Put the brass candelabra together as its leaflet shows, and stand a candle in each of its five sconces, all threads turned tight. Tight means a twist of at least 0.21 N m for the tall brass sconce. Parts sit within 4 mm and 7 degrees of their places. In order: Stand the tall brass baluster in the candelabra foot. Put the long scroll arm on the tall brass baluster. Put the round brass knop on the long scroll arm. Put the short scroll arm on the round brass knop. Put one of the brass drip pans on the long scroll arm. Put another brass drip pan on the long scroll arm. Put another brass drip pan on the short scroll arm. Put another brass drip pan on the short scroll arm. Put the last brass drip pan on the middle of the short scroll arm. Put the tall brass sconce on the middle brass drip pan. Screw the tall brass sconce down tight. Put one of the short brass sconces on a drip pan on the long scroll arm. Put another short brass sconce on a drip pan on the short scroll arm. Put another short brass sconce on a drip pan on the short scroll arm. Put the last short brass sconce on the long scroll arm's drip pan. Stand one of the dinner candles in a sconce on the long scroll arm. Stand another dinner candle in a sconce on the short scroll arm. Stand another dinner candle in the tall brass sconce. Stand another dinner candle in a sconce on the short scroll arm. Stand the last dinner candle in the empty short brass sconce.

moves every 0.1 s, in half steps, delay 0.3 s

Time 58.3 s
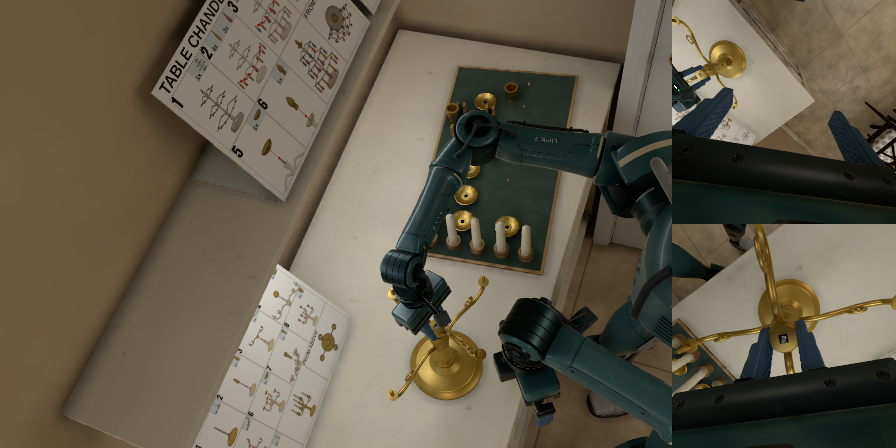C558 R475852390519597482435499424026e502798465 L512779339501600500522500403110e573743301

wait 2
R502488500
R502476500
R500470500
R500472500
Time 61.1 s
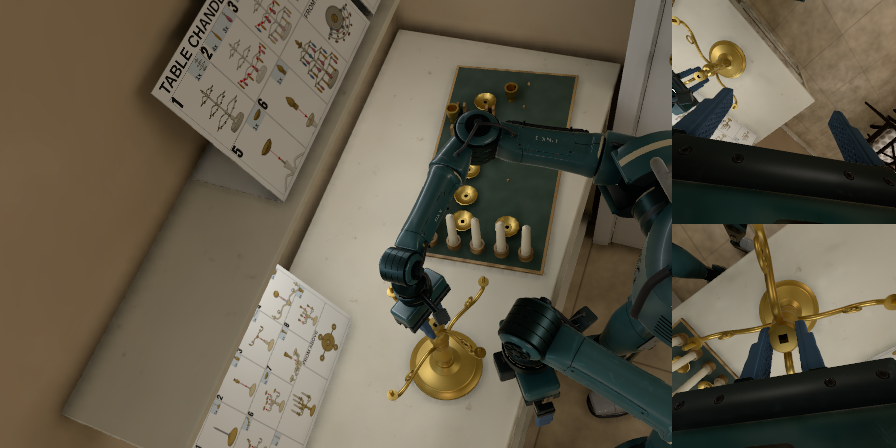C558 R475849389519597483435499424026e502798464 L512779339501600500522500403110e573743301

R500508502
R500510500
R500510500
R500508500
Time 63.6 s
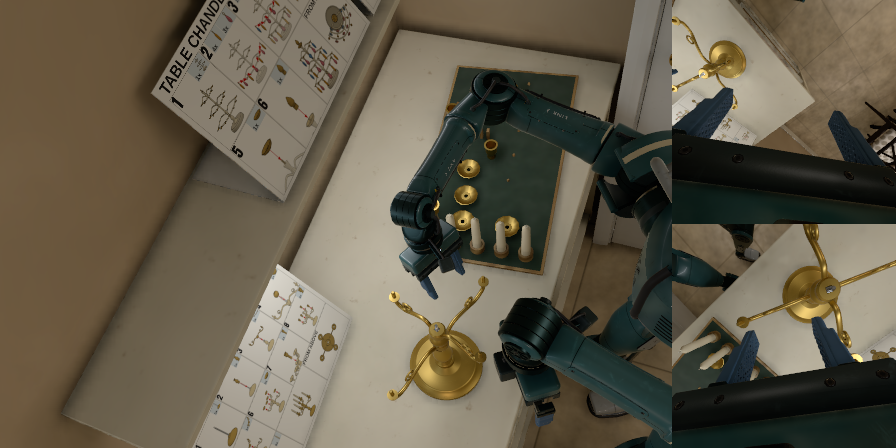C558 R483838411518595475423498437066e512794484 L512779339501600500522500403110e573743301

R552528606493524494500
R551536602495524495500
R551544600495524495500
R548552595495524497500
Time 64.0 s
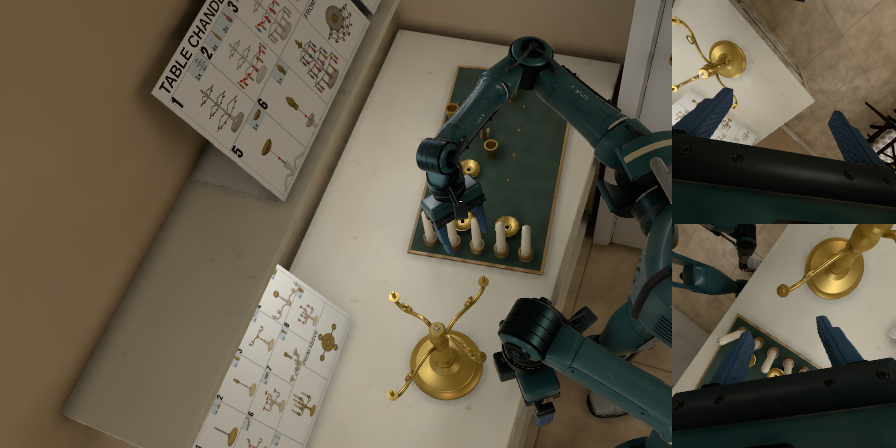C558 R494840434516593466412498453071e532800507 L512779339501600500522500403110e573743301

R547562593495524497500
R542572585495520497500
R538582576494518499500e595522505
R533594565496516499500
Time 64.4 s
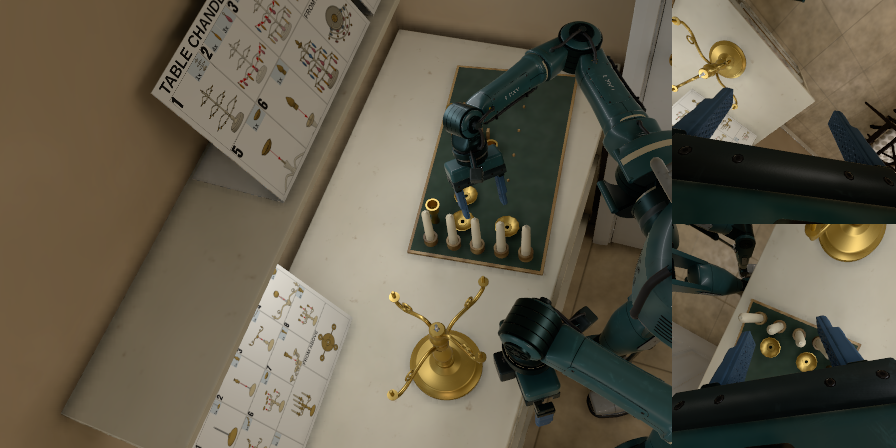C558 R504848454512591460405498468071e558808519 L512779339501600500522500403110e573743301

R527602551496514499500
R522600538498510498500
R513590523500506500500
R506574512500504500500
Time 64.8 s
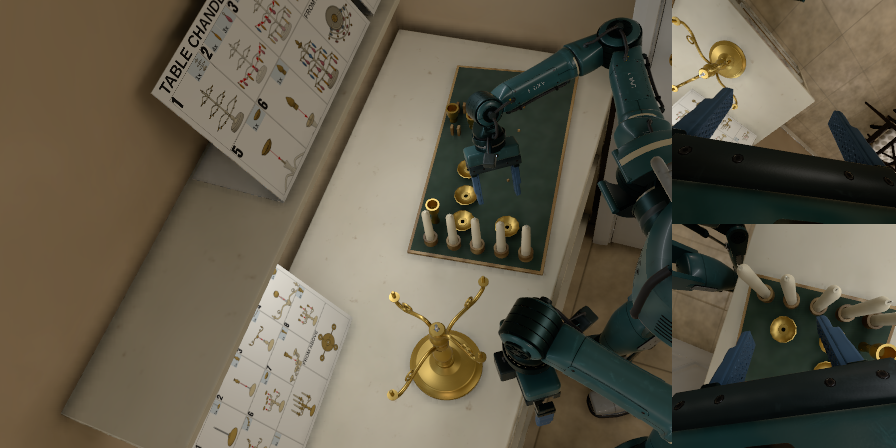C558 R513869472506589454401499484071e579812522 L512779339501600500522500403110e573743301

R501552504e485502501
R502530500e490504500
R500512500e498506500
Re500502500
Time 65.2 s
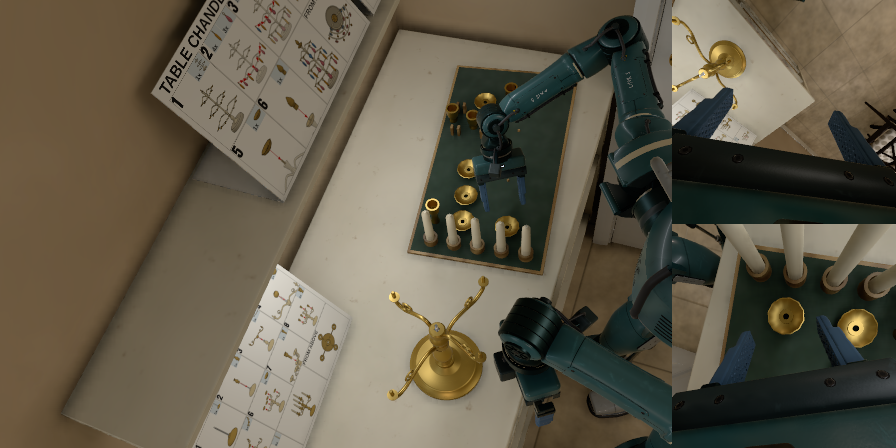C558 R515886476505588453401499488071e580811522 L512779339501600500522500403110e573743301

hold
hold
hold
hold
R498500500
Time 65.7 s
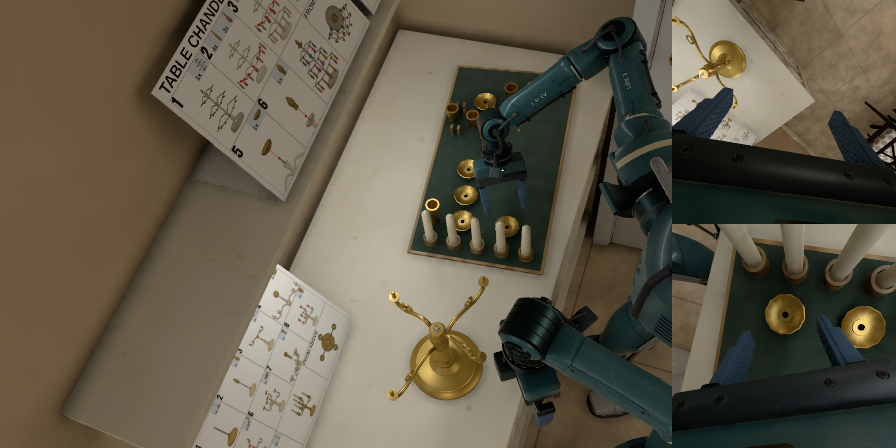C558 R516890477505588453401499488071e579812522 L512779339501600500522499403110e573743301

hold
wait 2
R502518490
R502536480
R503538478
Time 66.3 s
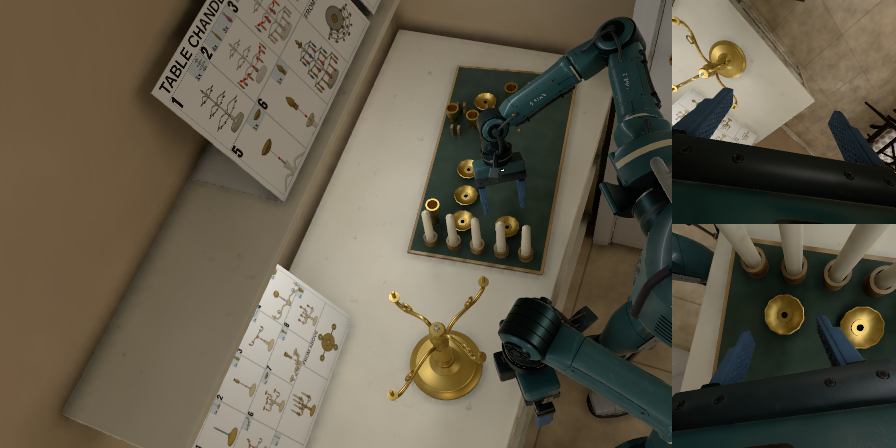C558 R515890477505588453401499488071e579812522 L512779339501600500522500403110e573743301

R502532482
R501526486
R502518490
R501512494
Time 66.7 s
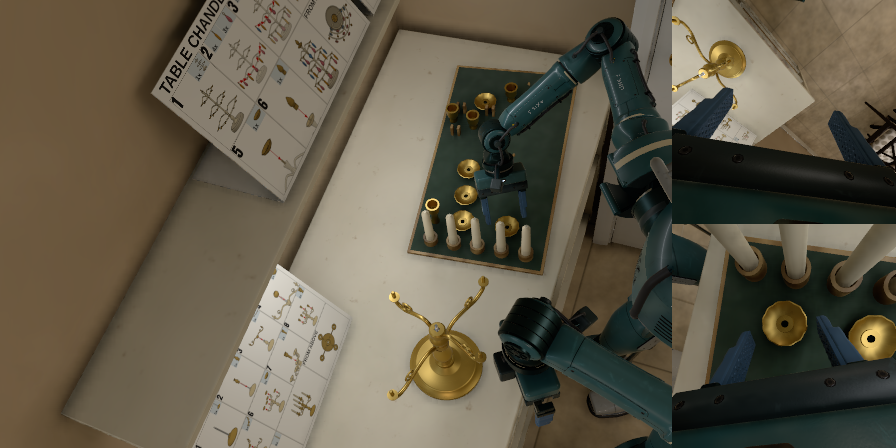C558 R516896473505588453401499488071e575811522 L512779339501600500522500403110e573743301

R501510494
R501506496
hold
hold
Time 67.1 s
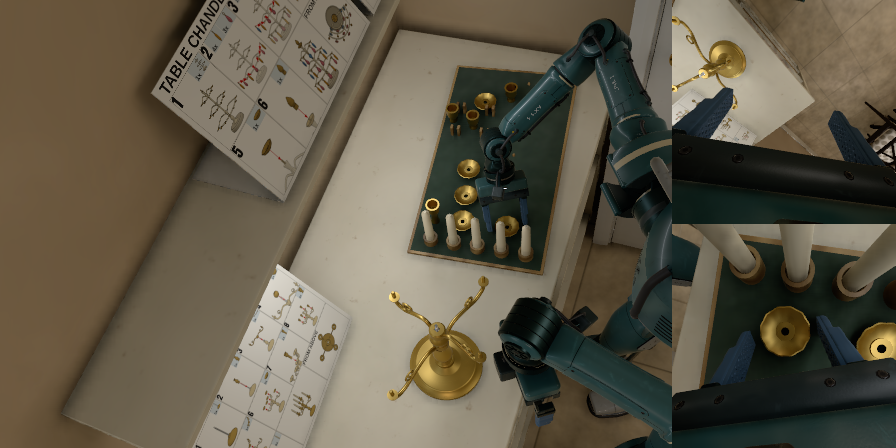C558 R516901471505588453401499488071e571811522 L512779339501600500522500403110e573743301

R498500500500500502460
R498500500500500502460
R500500500500500500460
R500500500500500500460
R500500500500500500490
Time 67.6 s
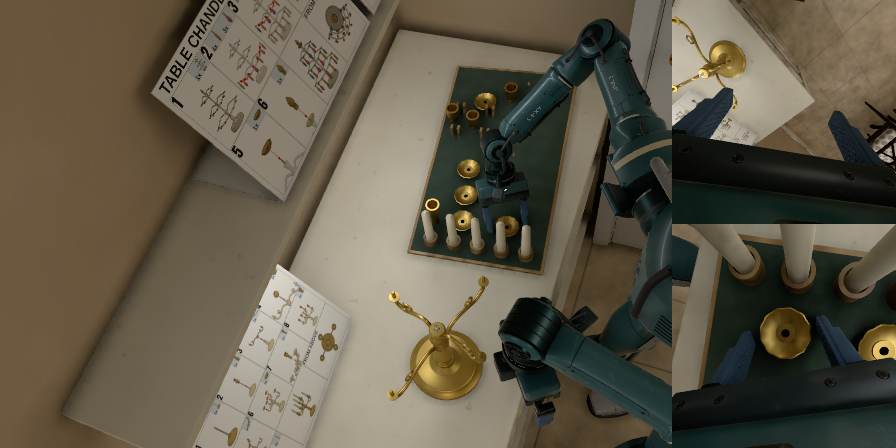C558 R516902470505588453401499488071e571811521 L512779339501600500522500403110e573743301

R500500500500500500490
R500500500500500500490
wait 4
R500476500
R500446500
R498420498
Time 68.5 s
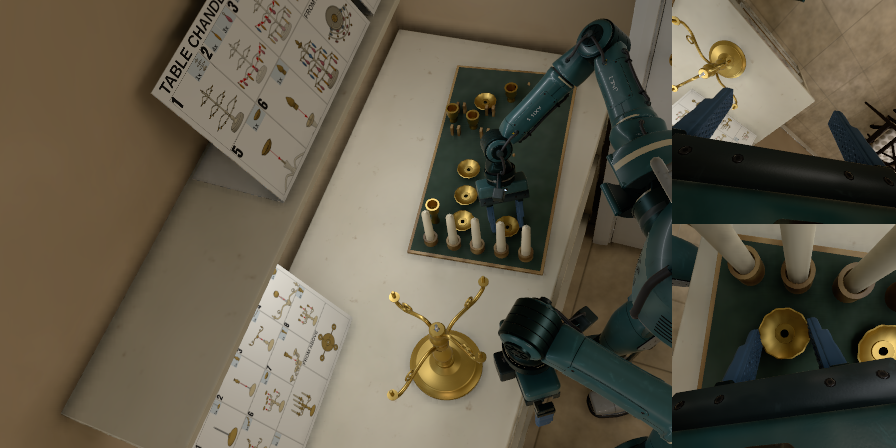C558 R516902470504588453401499488052e571811521 L512779339501600500522500403110e573743301

R495402493
R493390486
R490384481
R484384472
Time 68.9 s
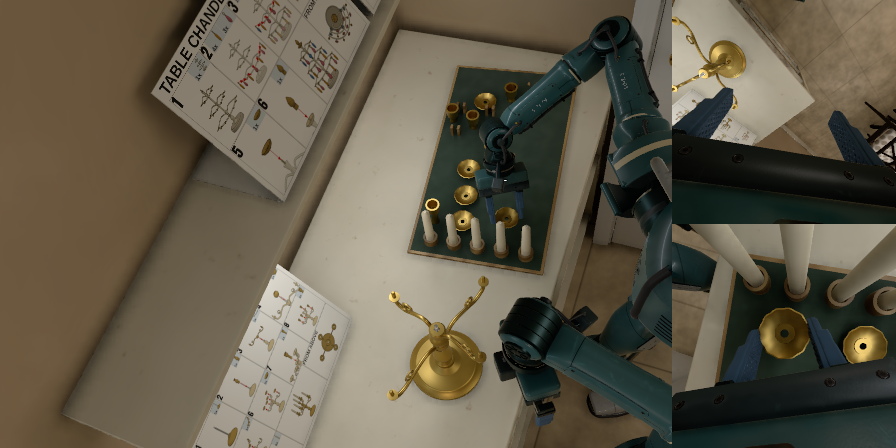C558 R516891470504588453401498488052e577811522 L512779339501600500522499403110e573743301

R478388462
R470392450
R464400441
R458412431
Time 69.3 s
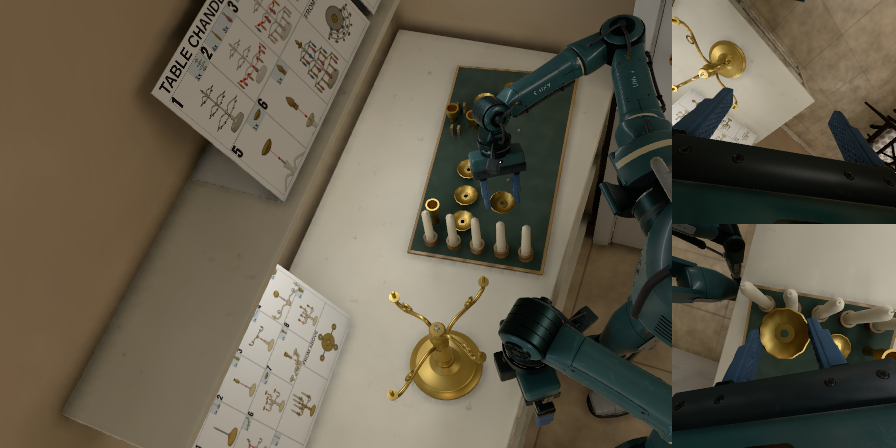C558 R513866466504588454401498489052e580810522 L512779339501600500522499403110e573743301

R450422421
R446436412
R441450407500500500500
R438464402e390468451
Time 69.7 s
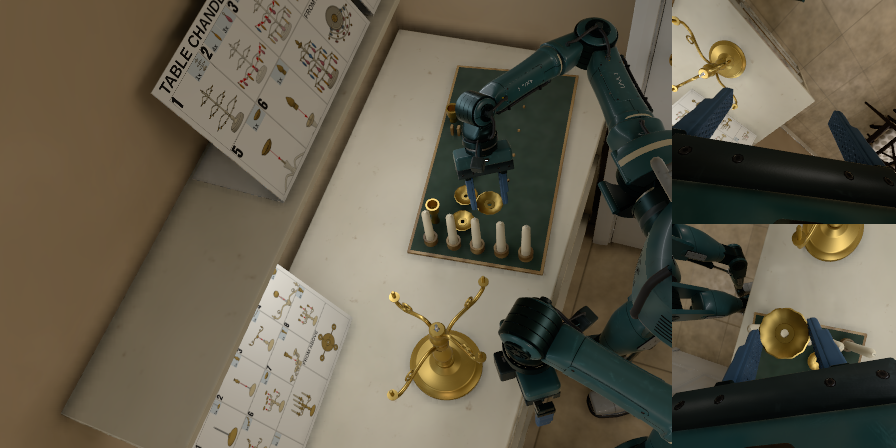C558 R505842451504588453401499488052e565808521 L512779339501600500522499403110e573743301

R436474400e400466445
R437486398e406470436
R437498398
R435508397
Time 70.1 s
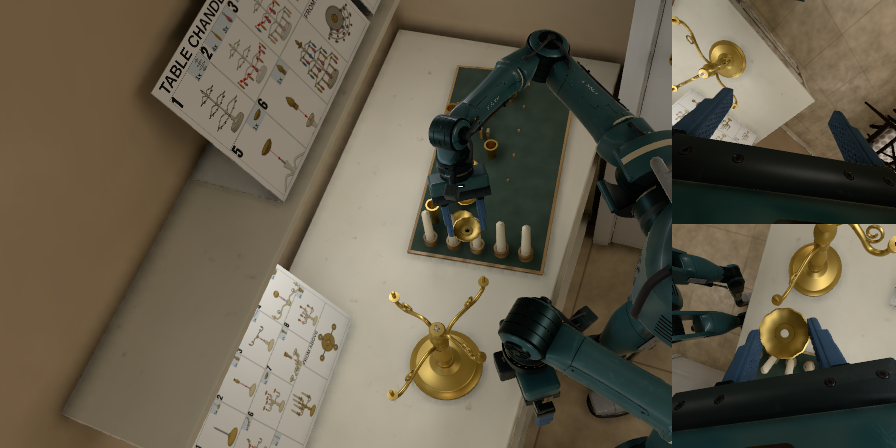C558 R492832430505588454401500488052e540803512 L512779339501600500522499403110e573743301

R434514399
R434522399
R436528400
R436532402
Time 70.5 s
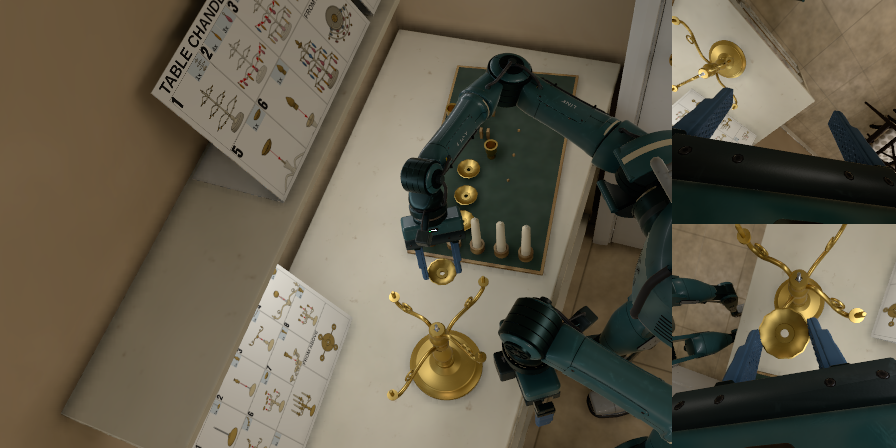C558 R480831411505588454401500488052e520798496 L512779339501600500522499403110e573743301

R436536404e455504398
R439544406
R440546411500500502500
R448544423
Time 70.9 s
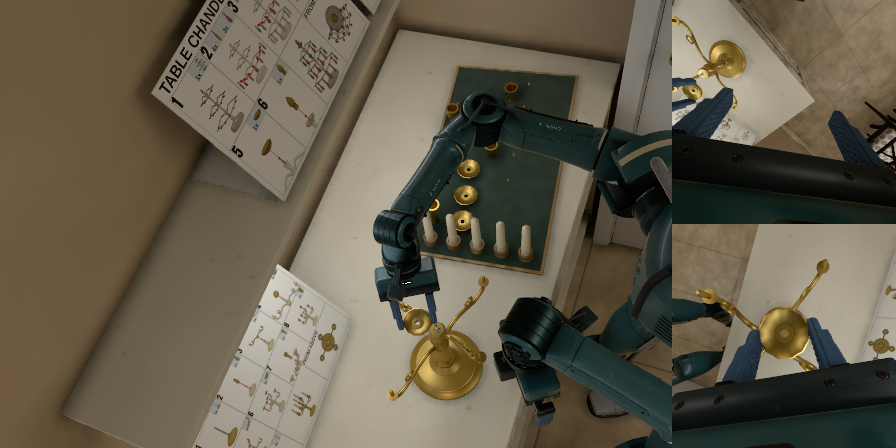C558 R465837385506588453401500488052e506798475 L512779339501600500522499403110e573743301

R457540437
R468534458
R479526475
R490516490
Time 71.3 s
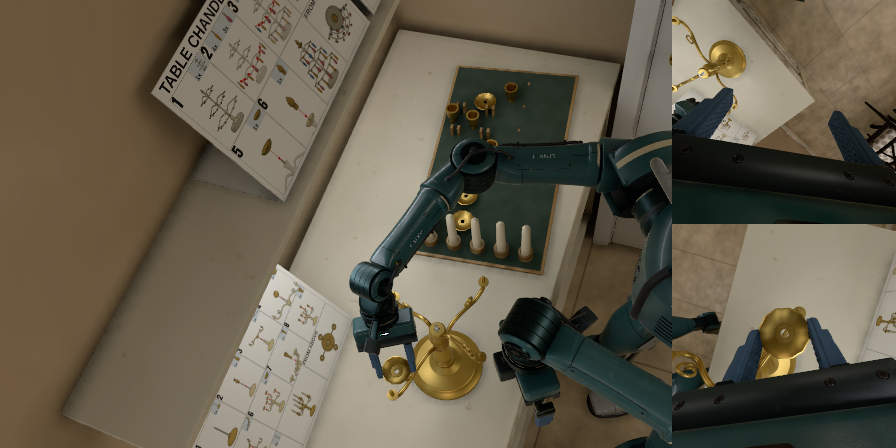C558 R454846368506588453401500487052e500801451 L512779339501600500522499403110e573743301

R496506499
hold
hold
hold
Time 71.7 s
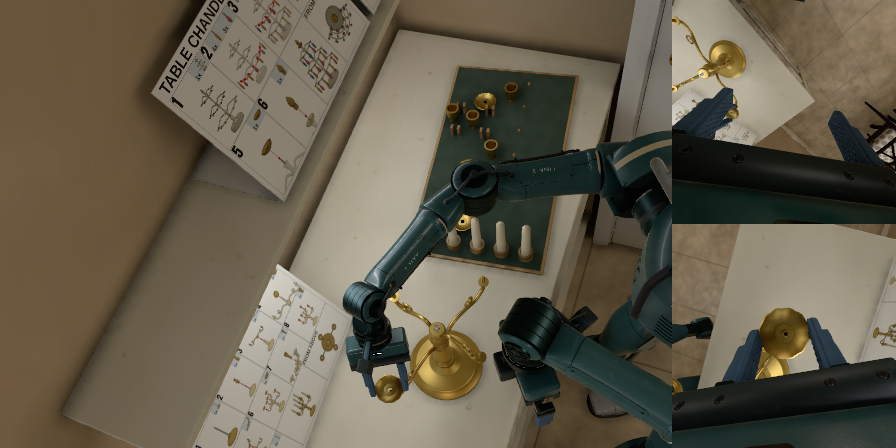C558 R450851361505588453401499488052e499804441 L512779339501600500522499403110e573743301

hold
R500502500
R500506500
R500510500498500500500
R500510500
R502510502
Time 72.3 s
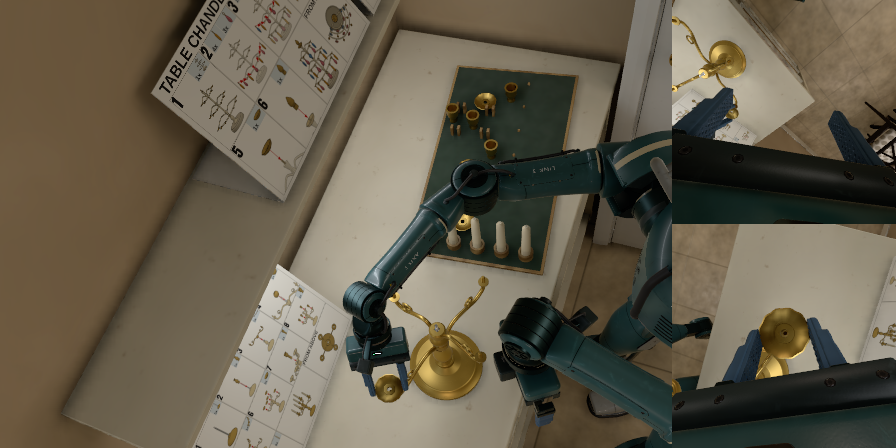C558 R450852361505588453401499488052e499805441 L512779339501600500522500403110e573743301

R502510500
R500512500
R500510500
R500510500
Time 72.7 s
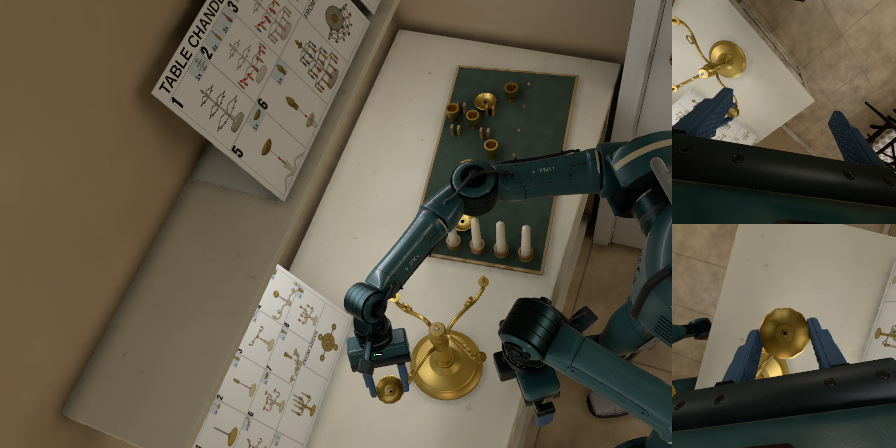C558 R450854361505588453401499488052e499806442 L512779339501600500522500403110e573743301

R500510500
R500510500
R500510500
R500510500
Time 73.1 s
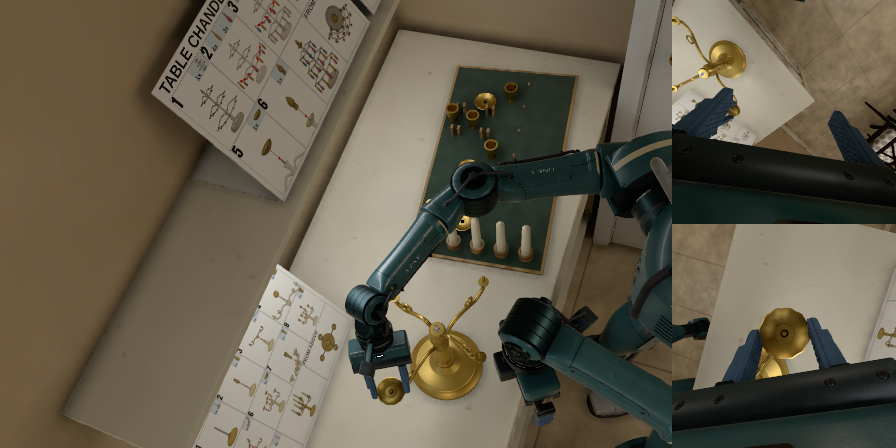C558 R450856361505588453401499488052e499807442 L512779339501600500522500403110e573743301

R500510502
R500508500
R500504500
hold
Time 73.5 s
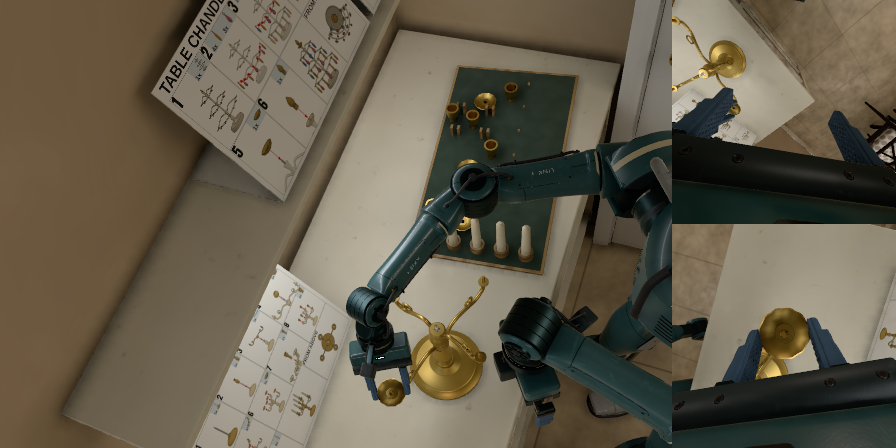C558 R450859361505588453401499488052e499808442 L512779339501600500522500403110e573743301

hold
R500500500500500500515
hold
hold
hold
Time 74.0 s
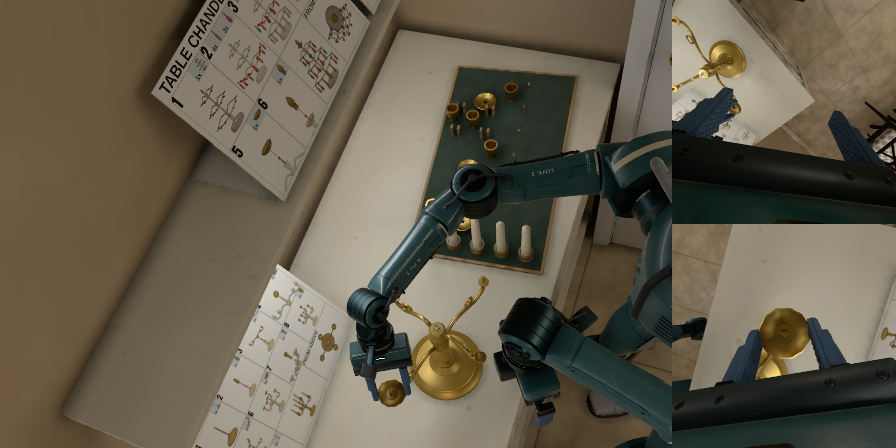C558 R450860361505588453401499488052e499809442 L512779339501600500522500403110e573743301

R499490506
R498472516
R498454526500502500500
R498442536502504500500
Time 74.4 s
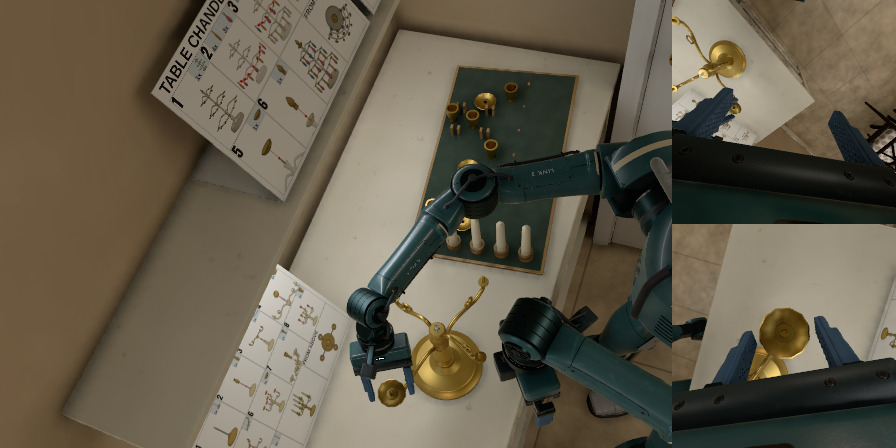C558 R450860361505588453401499488067e499809442 L512779339501600500522500403110e573743301

R499438557504508501505
R502440584504514501500
R505450606504520499500
R507462614506520499500
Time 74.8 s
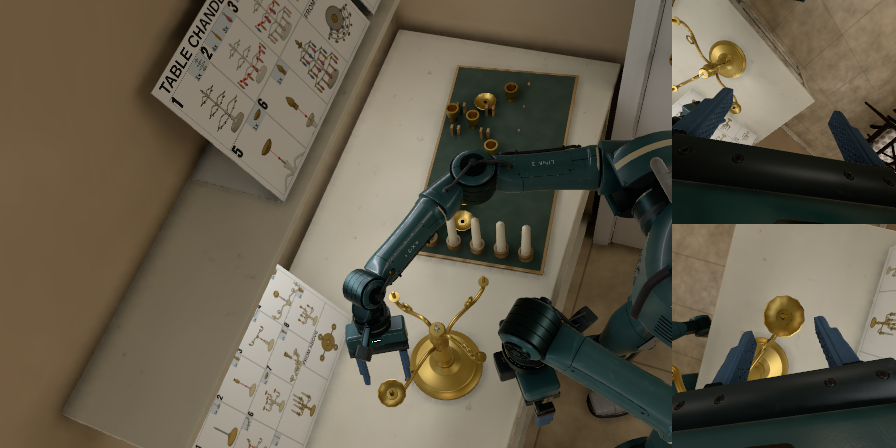C558 R449849368504588453401499490069e499804447 L512779339501600500522500403110e573743301

R513474616506520499500e534476596
R519482617506522499500
R523488618507524497500
R527496617507524497500
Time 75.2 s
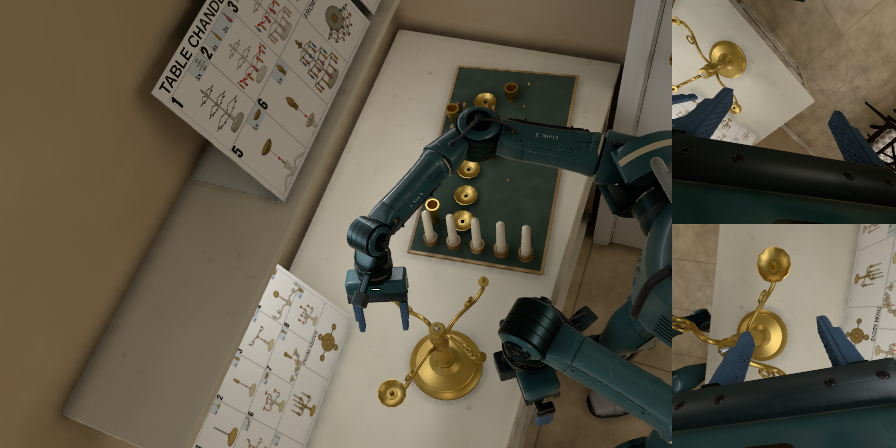C558 R450839388497590456400498502072e503798466 L512779339501600500522500403110e573743301

R531504616507522497500
R538510615507522497500
R542516612507524497500
R548522607507524497500
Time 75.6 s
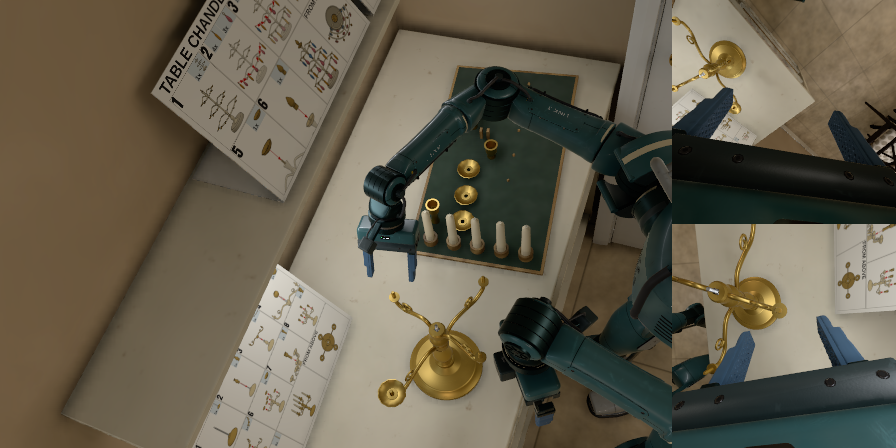C558 R455837417490592462403498522072e513796487 L512779339501600500522500403110e573743301

R552532604507522495500
R555540601505520495500
R555548594505520497500
R556556588505520497500
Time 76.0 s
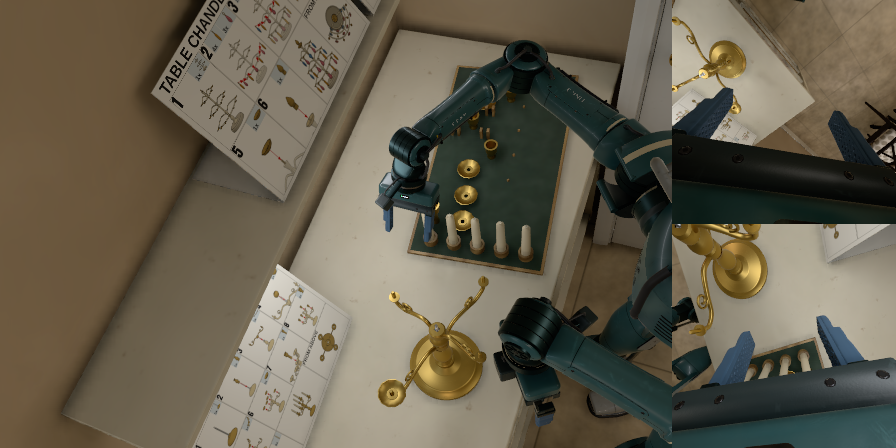C558 R465840442485594469408498539072e529799505 L512779339501600500522500403110e573743301

R558566581505520497500
R555576574505518495500
R551586565505514497500
R545594555503512497500
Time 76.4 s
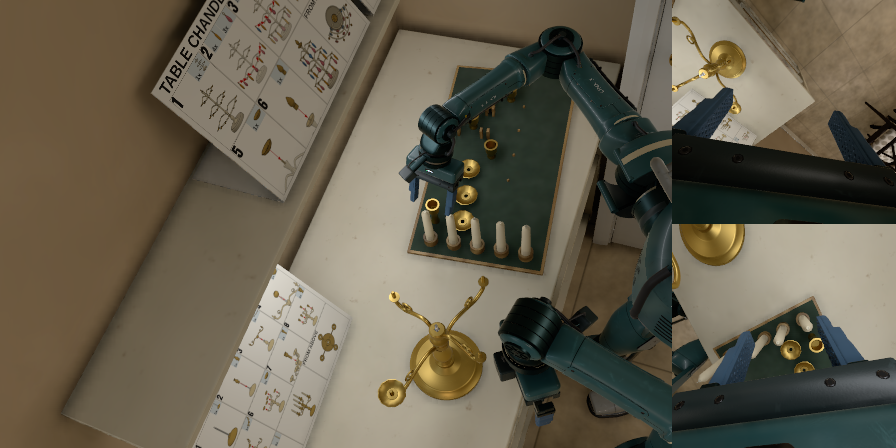C558 R477852462482595474415498553072e548806516 L512779339501600500522500403110e573743301

R539602544502512498500e546510506
R529606533502508498500e526508502
R521600523502506498500
R513586515
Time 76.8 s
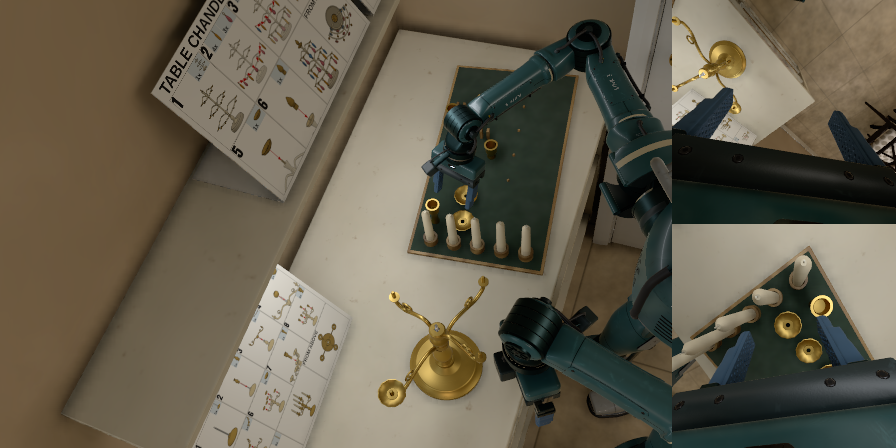C558 R487869475482596478421499561072e564809521 L512779339501600500522500403110e573743301

R507570506
R502552502
R502532500
hold
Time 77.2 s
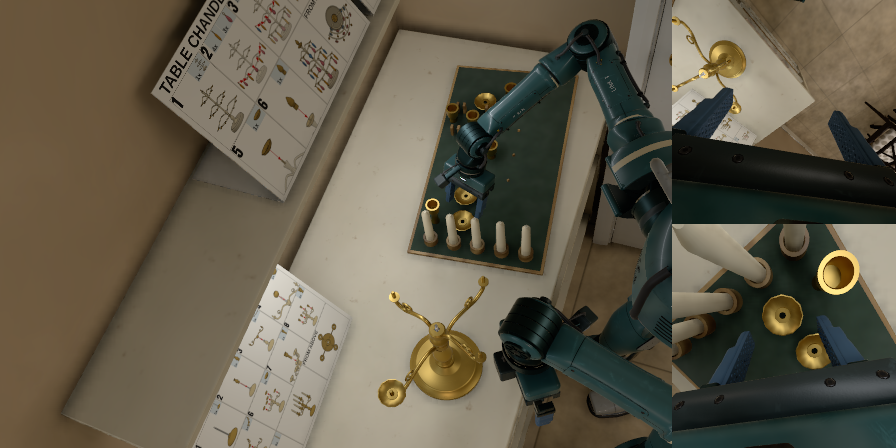C558 R492890480482596481424499565072e565810521 L512779339501600500522500403110e573744301

R500502500
hold
hold
R500494500e500496500 L500496500e500492498
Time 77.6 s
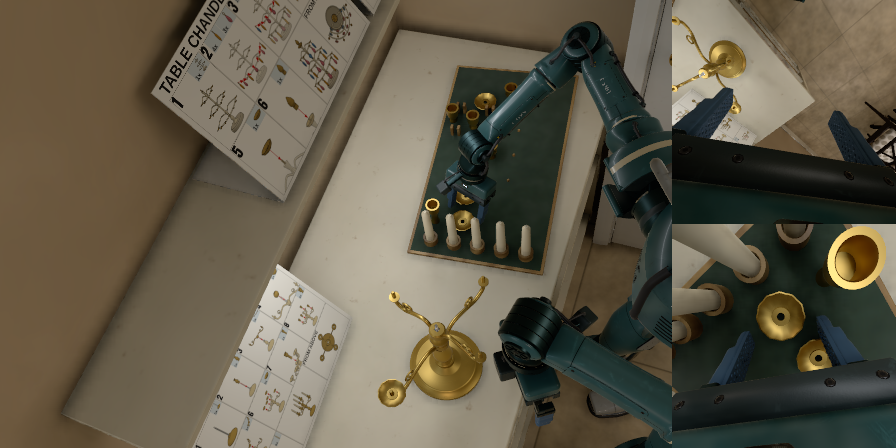C558 R492898481482596481424499565072e563810520 L512779339501600500522500403110e573744301

R500482500e500482500 L500482500e500478498
R500466500e500466500 L500466500e500464500
R500456500e502458500 L500456500e500458502
R500450500e504458501 L500450500e500458502
R500452500e504458501 L500450500e500458502
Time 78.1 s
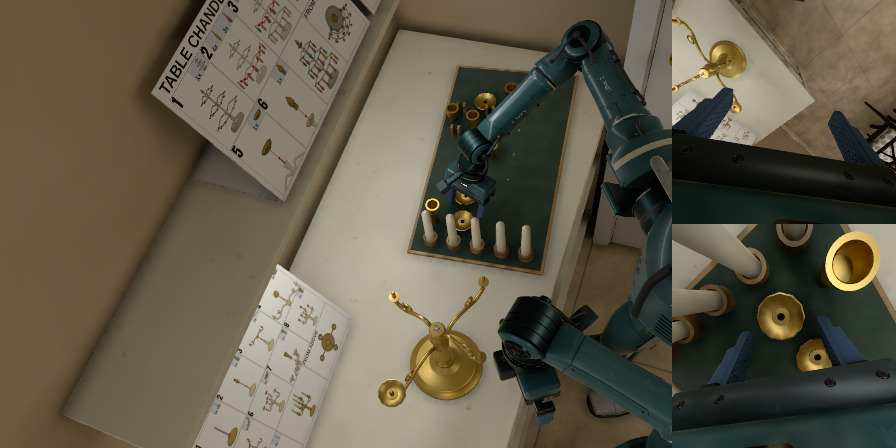C558 R492896481482596481424498565072e563809520 L512777339501600500522499403110e573742301

R500458500e500458500 L500460500e500460500
R500474500e494462499 L500476500e501464496
hold
hold
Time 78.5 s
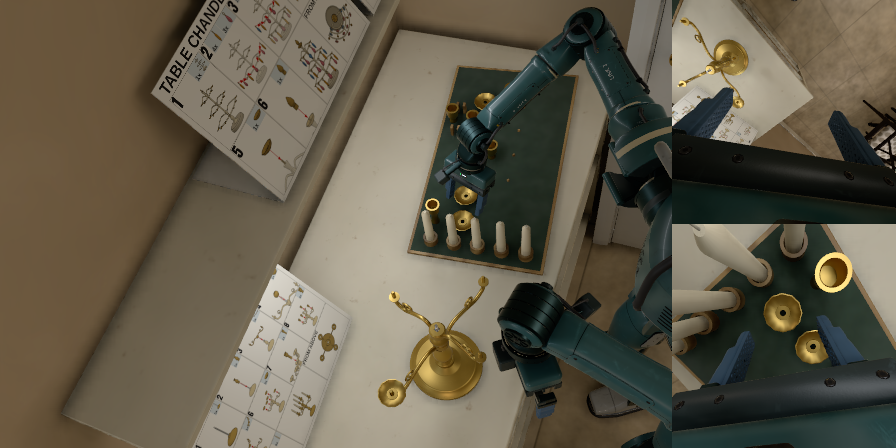C558 R492886480482596481424498565072e563800521 L512766339501600500522500403110e573732301

hold
hold
hold
R498522498500502500500
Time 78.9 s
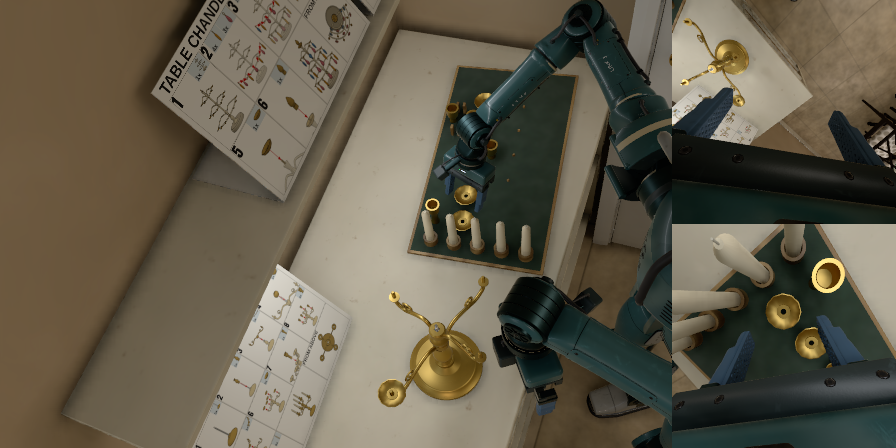C558 R492883481482596481424499565072e562795520 L512763339501600500522499403110e573728301

R497544493498502498500
R496558491
R494560490
R494550492
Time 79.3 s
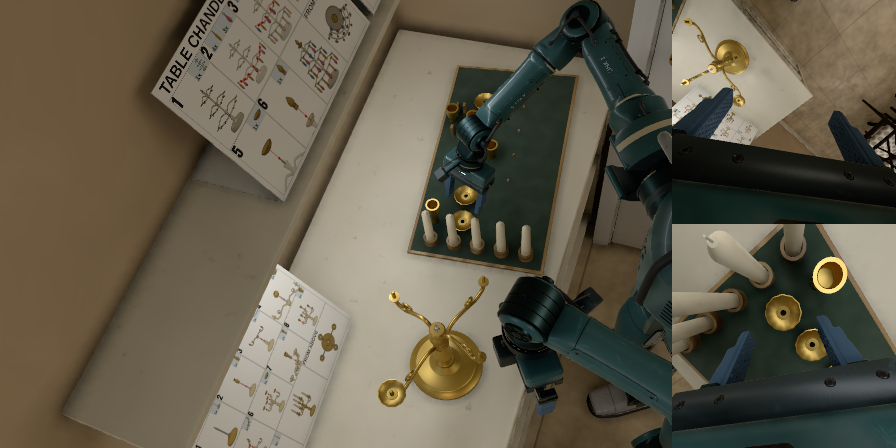C558 R492886480482596481424499565072e561795520 L512763339501600500522500403110e573728301

R494536492
R497524495
R498518498
R497514497
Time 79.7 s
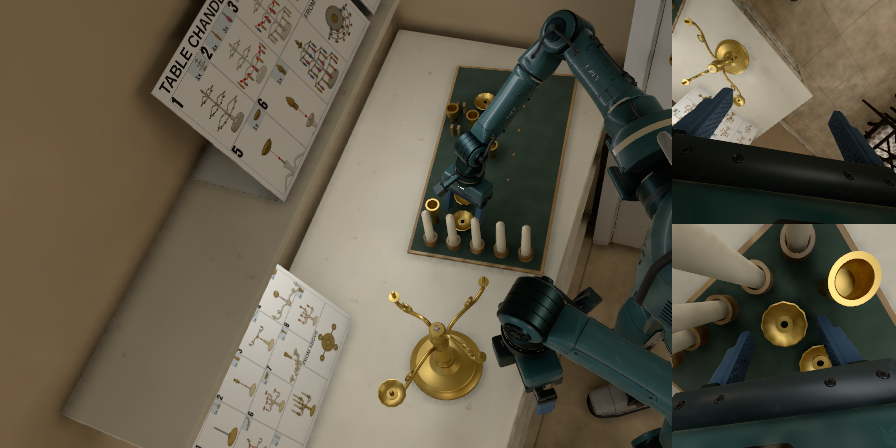C558 R491897478483596480424500565072e552796518 L512763339501600500522499403110e573728301

R497510497
hold
R500502500
R500500500500500500460
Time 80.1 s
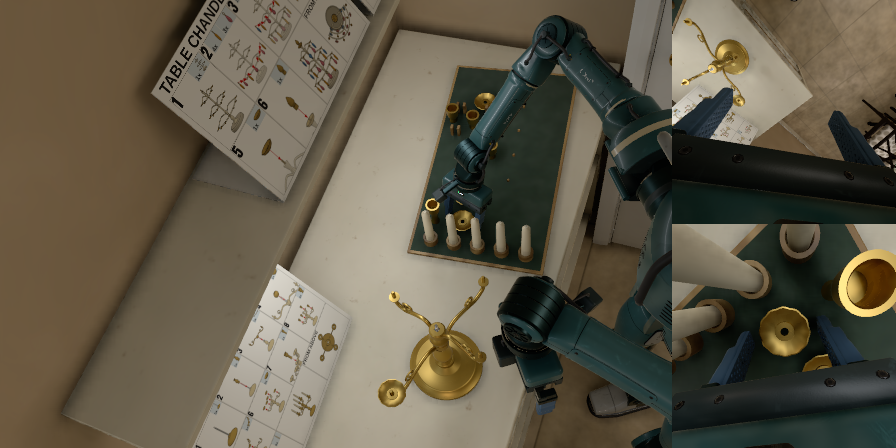C558 R490901477483596480424500565072e548797516 L512763339501600500522499403110e573728301

R500500500500500500460
R500500500500500500460
R500500500500500500460
R500500500500500500490
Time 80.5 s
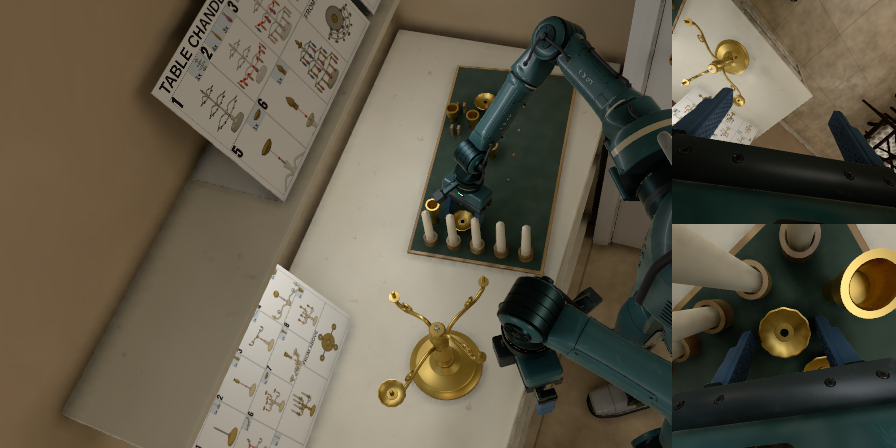C558 R490902477483596480424500565069e547797516 L512763339501600500522500403110e573728301

R500500500500500500490
R500500500500500500490
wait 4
R500474500
R500444498
R501414496500498500500
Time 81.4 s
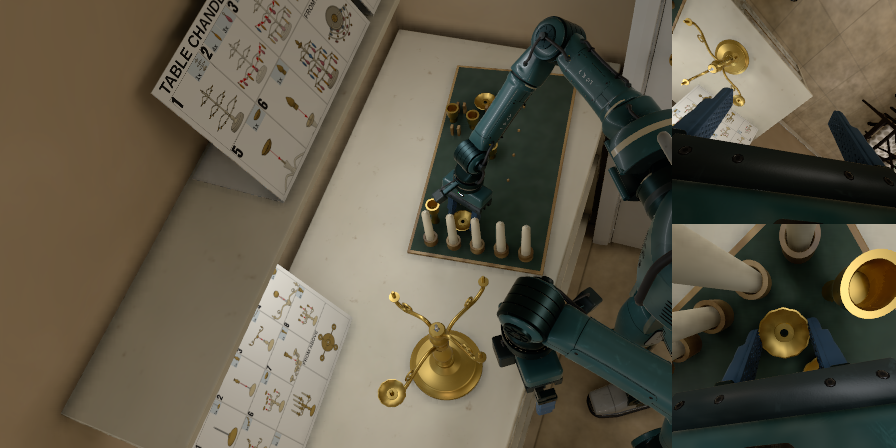C558 R490902477483596480424500565052e547797516 L512763339501600500522500403110e573728301

R502394492500496500500
R502380484500494500500
R502378474500490500500
R505382460500484498500
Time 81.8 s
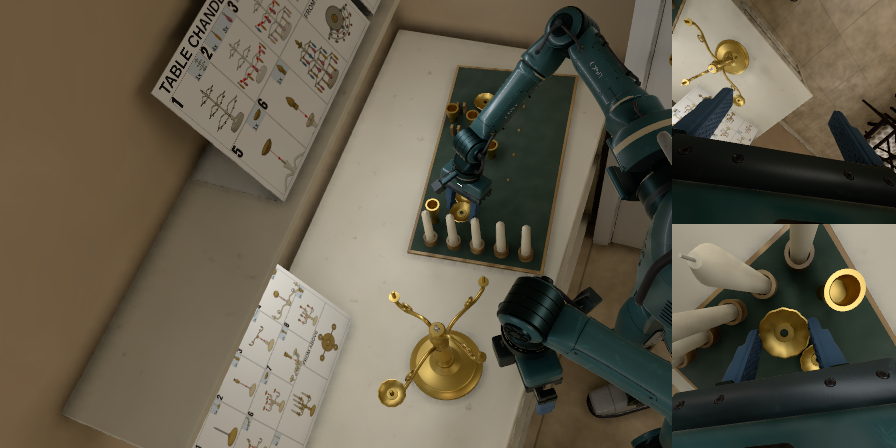C558 R490888477483596480424499565052e554795518 L512763339501600500522499403110e573728301

R508386446500478498500
R508398430500470500500
R510412410500464500500
R514436392500456498500
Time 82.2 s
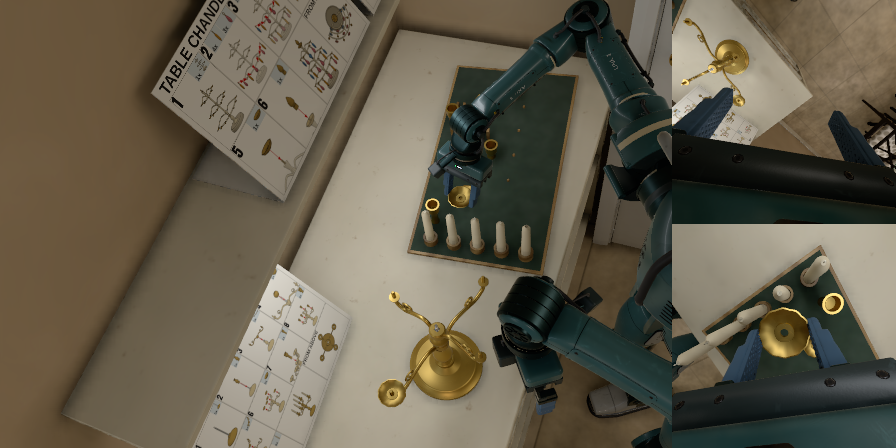C558 R491861470484597479418499558052e563794520 L512763339501600500522499403110e573728301

R516460383500452500500
R515486378498450500500e408480461
R517506381498450500500e403480449
R513522394498456500500e411490447
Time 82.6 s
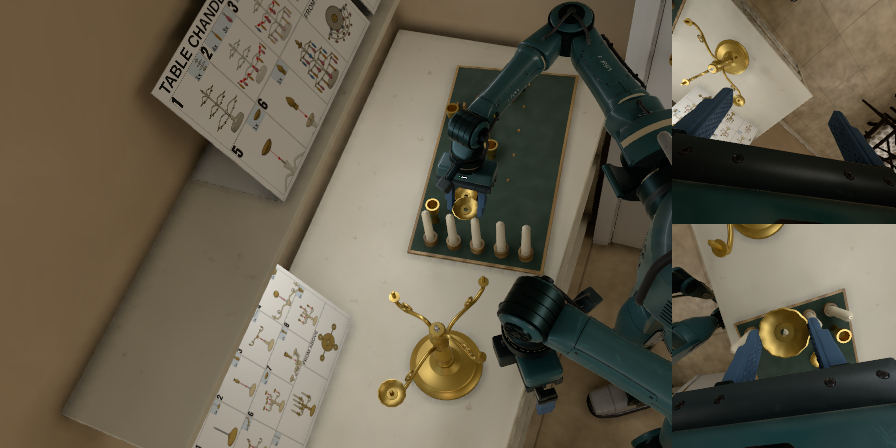C558 R494844449491597476405499531052e553792518 L512763339501600500522499403110e573728301

R511532412500464500500e427496451
R507532440498476500500
R505524466498486502500
R503514486
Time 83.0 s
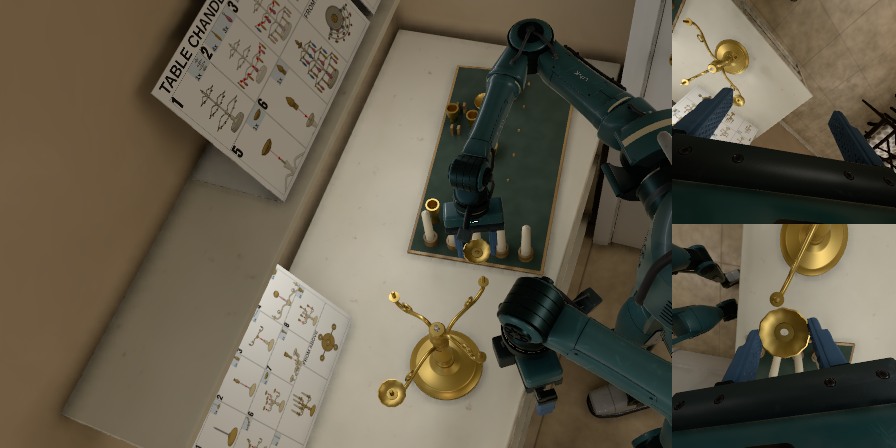C558 R498847425500597474400499497052e533789508 L512763339501600500522499403110e573728301

R501506496500498500500
hold
hold
hold
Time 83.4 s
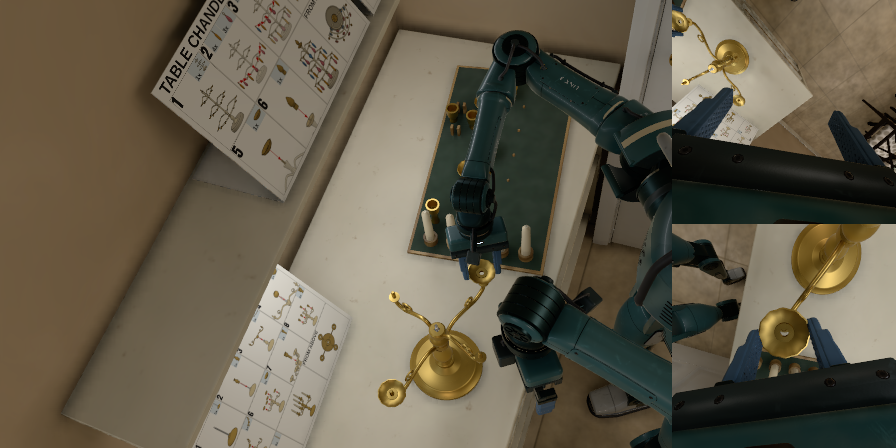C558 R499851418502596474401499487052e525789502 L512763339501600500522499403110e573728301

R502502500
R502508500
R502512500
R502510500
R500510500
